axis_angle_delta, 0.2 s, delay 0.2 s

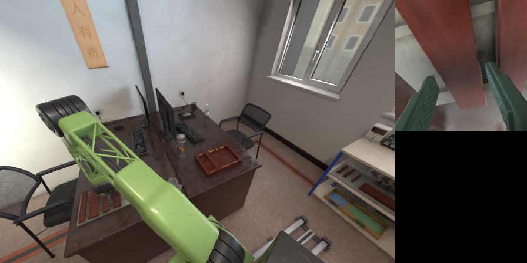R 827 118 37, 40 -13 -91, 29 96 0, 57. Base. Camera 3 133 979, 58 -58 -58, -71 -71 0

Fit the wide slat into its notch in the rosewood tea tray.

position: 0.1 -0.1 -1.4; rotation: 0.86 -0.42 0.29 0.1
base: 0.0 0.0 0.0
